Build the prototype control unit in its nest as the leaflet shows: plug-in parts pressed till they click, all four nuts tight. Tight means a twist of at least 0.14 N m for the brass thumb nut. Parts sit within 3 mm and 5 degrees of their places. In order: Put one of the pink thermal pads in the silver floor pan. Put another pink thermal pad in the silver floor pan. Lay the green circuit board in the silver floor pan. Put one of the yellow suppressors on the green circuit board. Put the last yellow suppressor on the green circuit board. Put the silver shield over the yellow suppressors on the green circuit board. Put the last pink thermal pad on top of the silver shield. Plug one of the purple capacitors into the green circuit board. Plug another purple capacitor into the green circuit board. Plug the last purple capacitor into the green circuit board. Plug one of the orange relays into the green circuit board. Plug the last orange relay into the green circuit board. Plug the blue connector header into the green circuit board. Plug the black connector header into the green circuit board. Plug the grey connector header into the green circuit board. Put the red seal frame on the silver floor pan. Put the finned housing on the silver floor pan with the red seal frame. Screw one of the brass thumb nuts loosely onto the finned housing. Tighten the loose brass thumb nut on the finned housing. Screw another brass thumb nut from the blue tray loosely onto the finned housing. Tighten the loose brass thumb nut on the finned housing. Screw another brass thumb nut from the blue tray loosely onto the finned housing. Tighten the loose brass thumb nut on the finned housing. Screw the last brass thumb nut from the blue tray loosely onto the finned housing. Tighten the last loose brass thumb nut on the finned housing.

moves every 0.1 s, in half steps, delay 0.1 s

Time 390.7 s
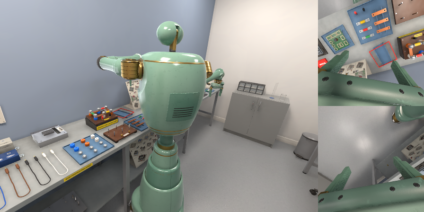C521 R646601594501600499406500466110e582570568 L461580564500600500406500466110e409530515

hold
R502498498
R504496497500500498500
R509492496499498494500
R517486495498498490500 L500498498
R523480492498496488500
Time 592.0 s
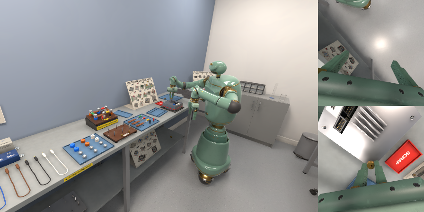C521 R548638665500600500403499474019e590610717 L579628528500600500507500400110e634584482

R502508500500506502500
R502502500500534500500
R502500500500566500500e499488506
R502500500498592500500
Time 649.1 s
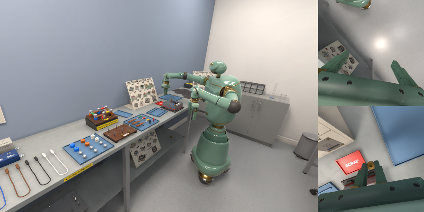C521 R531632682500600500561500579019e590579724 L579628528500600500507500400110e634584482

R495498430500394500500
R495500430500394500500
R495500430500394502500
R495498430500394502500
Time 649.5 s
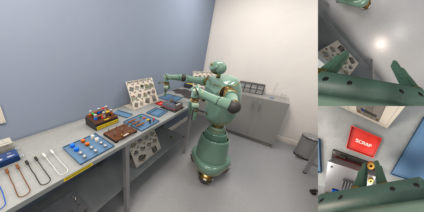C521 R530632667500600500486500599019e584584714 L579628528500600500507500400110e634584482

R498498431500394500500
R497500429500394500500
R495500430500394500500e477516441
R496498432500396502500
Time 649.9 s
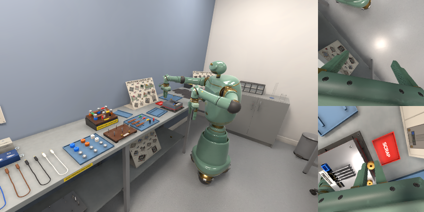C521 R528632652500600500419500559019e578588702 L579628528500600500507500400110e634584482

R496498436500402502500
R497498442500412500500
R498498458500434500500
R499500474500458500500e496520468
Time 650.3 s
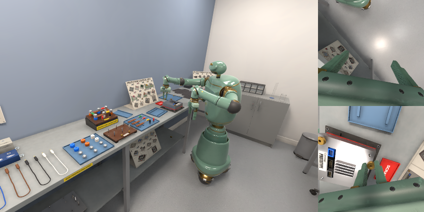C521 R527632640501600500400501500019e576592691 L579628528500600500507500400110e634584482

R500500488500480500500e501520482
hold
hold
hold
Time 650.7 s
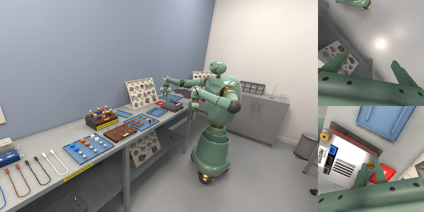C521 R527632638501600500400501491019e576594688 L579628528500600500507500400110e634584482

R500500502
R500504502
R502510502
R502514502
R502516502e504522497
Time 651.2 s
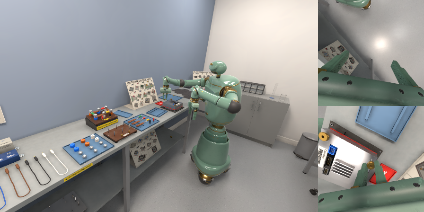C521 R527634638501600500400501492019e576595689 L579628528500600500507500400110e634584482

R500518502e503528495
R500518500500500502500e503524495
R502516500e503520495
R502510500e503514495
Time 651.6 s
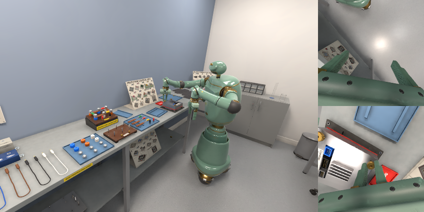C521 R527638638500600500400500492019e577601688 L579628528500600500507500400110e634584482

R502508500500506500500e502508498
R500504500500534500500e498498502
R500502500500566500500
R500502500500592500500
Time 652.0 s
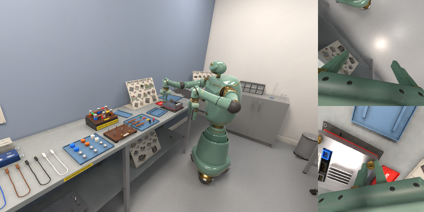C521 R527639638500600500400500509019e577600688 L579628528500600500507500400110e634584482

R500502500500608500500
R500502500498616500500
R500502500498616500500
R500502500500616500500
